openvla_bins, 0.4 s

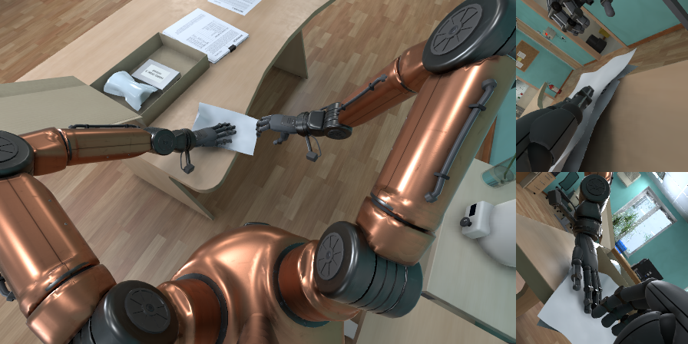R 30 -103 721, -38 29 88, -87 -43 -23, 43, tips 12 11 104, 18 67 105, 3 68 105, -10 68 102. L -140 -79 797, 15 31 94, -76 64 -9, 24, tips 46 -87 62, 22 -119 83, 3 -129 85, -15 -121 81. Camera 1402, 0 -44 -90

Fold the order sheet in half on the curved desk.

128 128 128 128 129 128 137 128 128 128 128 128 128 128 128 128 128 128 128 126 127 128 128 129 130 29 128 128 128 129 127 127 128 128 128 128 128 128
